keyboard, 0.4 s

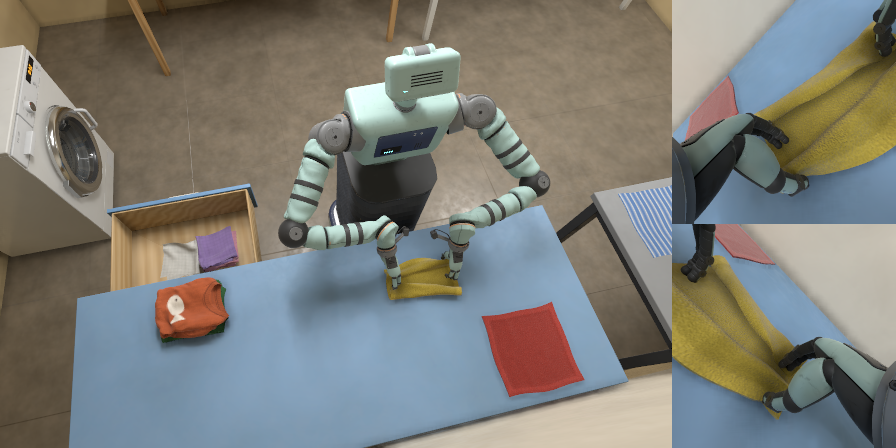R 203 1330 433, 7 100 -1, 21 -2 -98, 42, tips 13 17 105, 18 69 106, 4 75 104. L 387 1327 466, -11 98 17, -21 -19 96, 49, tips 13 -9 104, 18 -70 105, 4 -72 105. Base. Camera 2147, 0 90 43, 100 0 0

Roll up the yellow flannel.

R> a1 w5 x21 thumb -1 3 -1 index 0 -6 -1 middle 0 -9 -1 L> a1 f1 w4 i2 x10 index 0 1 0 middle 0 6 0
